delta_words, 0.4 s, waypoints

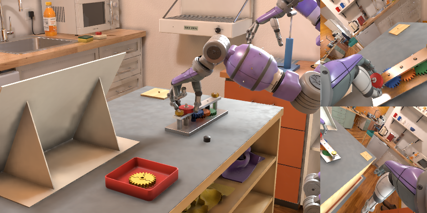R 396 274 1624, 0 100 0, -95 0 32, 96, tips 15 -12 123, 21 106 124, 4 106 125, -13 107 122. L 77 413 1270, -1 100 0, 84 1 -54, 48, tips 15 -12 125, 24 -76 126, 6 -76 125, -10 -43 55. Base. Camera 489, 0 31 95, 100 1 0

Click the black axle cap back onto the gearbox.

R right 0 L up 20 tipright 1 open 7t500501500i500494500m500494500r500502509 B500500500
